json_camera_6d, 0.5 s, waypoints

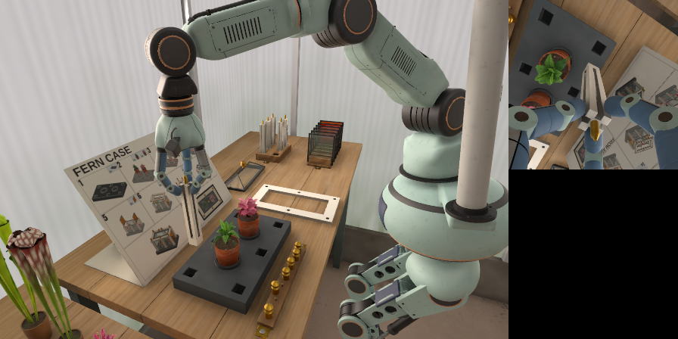R -135 33 588, 1 90 43, -91 -17 37, 21, tips 0 -17 146, 17 10 146, -17 10 146. Base. Camera 504, -2 -91 -42
{"arm": {"position": [-0.135, 0.033, 0.588], "rotation": [-0.408, 0.400, -0.821, -0.913, -0.167, 0.372], "gripper": 0.021, "thumb": [0.000, -0.017, 0.146], "index": [0.017, 0.010, 0.146], "middle": [-0.017, 0.010, 0.146]}, "base": [0.000, 0.000, 0.000]}

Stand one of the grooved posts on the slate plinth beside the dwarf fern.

{"arm": {"position": [-0.144, 0.089, 0.581], "rotation": [-0.407, 0.396, -0.823, -0.913, -0.168, 0.370], "gripper": 0.006, "thumb": [0.000, -0.015, 0.145], "index": [0.010, 0.008, 0.144], "middle": [-0.009, 0.008, 0.143]}, "base": [0.000, 0.000, 0.000]}
